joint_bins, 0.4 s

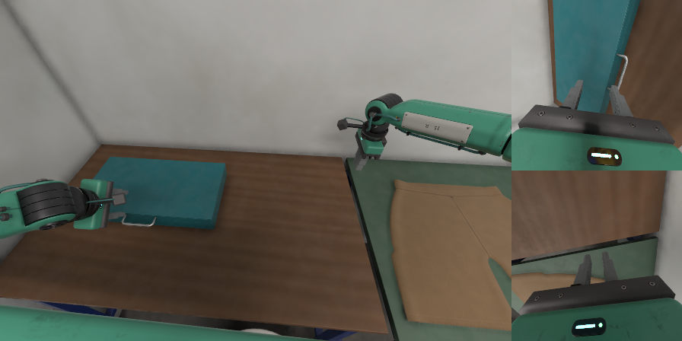R joints 92 40 -107 79 -85 75 -51, 685 -290 151, 0 0 -100, 100 -2 0, 20. L joints 50 93 -74 137 41 -52 -27, 449 413 170, 58 1 -82, -82 -1 -58, 50. Torso joints 713. Base. Head 5 47. Camera 134 8 683, 68 6 -73, 9 -100 0

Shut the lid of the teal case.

done
